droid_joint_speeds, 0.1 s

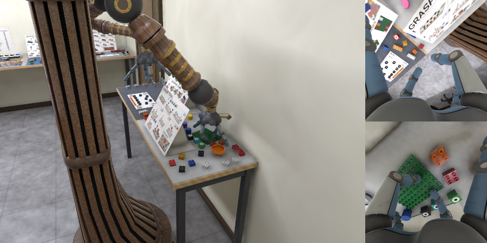R joints 15 39 -88 66 41 -72 -137, 594 43 24, 1 1 -100, -97 -26 -1, 42, tips 0 -32 179, 146 0 157, 0 29 178, -145 0 159. L joints 106 74 -122 142 55 -84 132, 325 410 318, 0 0 -100, 0 -100 0, 41, tips 0 30 179, 146 0 157, 0 -30 179, -146 0 157. Torso joints 613. Base. Camera -112 -1227 864, 34 82 -45, 92 -38 0

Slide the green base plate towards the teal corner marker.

[0.05, 0.00, -0.02, 0.10, -0.02, -0.07, 0.02, 0.75, 0.000, 0.000, 0.000, 0.000, 0.000, 0.000, 0.000, 0.000, 0.000, 0.000, 0.000, 0.000, 0.00, 0.00, 0.00, 0.00, 0.00, 0.00, 0.00, 0.79, 0.000, 0.000, 0.000, 0.000, 0.000, 0.000, 0.000, 0.000, 0.000, 0.000, 0.000, 0.000, 0.000, 0.000, 0.000, 0.00]
